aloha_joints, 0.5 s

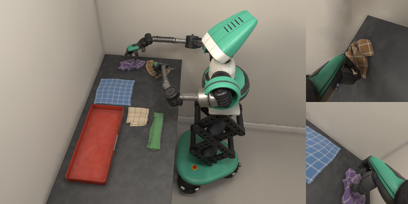R joints 55 49 -40 86 45 -60 25, 651 -314 972, 17 1 -98, 98 1 17, 28, tips 15 17 124, 15 76 126, 6 43 75, -10 40 65, -21 39 59. L joints 72 -8 -87 71 53 -48 -11, 448 -268 876, 35 0 -94, -3 100 -1, 0, tips 14 -41 124, 16 -54 125, 6 -43 72, -10 -41 64, -21 -39 58. Torso joints 277. Base. Camera 272 1253 2229, 9 -67 -74, -99 -13 0
[1.262, -0.139, -1.524, 1.234, 0.930, -0.834, -0.190, 0.00, 0.014, -0.041, 0.124, 0.016, -0.054, 0.125, 0.006, -0.043, 0.072, -0.010, -0.041, 0.064, -0.021, -0.039, 0.058, 0.954, 0.861, -0.700, 1.506, 0.788, -1.047, 0.430, 0.29, 0.015, 0.017, 0.124, 0.015, 0.076, 0.126, 0.006, 0.043, 0.075, -0.010, 0.040, 0.065, -0.021, 0.039, 0.059, 0.277, 0.000, 0.000, 0.000]

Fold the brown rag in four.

[1.290, -0.058, -1.526, 1.317, 0.973, -0.841, -0.209, 0.00, 0.015, -0.050, 0.123, 0.017, -0.047, 0.124, 0.006, -0.043, 0.071, -0.010, -0.041, 0.063, -0.020, -0.039, 0.057, 0.954, 0.861, -0.699, 1.506, 0.789, -1.046, 0.429, 0.29, 0.015, 0.017, 0.124, 0.015, 0.076, 0.126, 0.006, 0.043, 0.075, -0.010, 0.040, 0.066, -0.021, 0.039, 0.060, 0.276, 0.000, 0.000, 0.000]
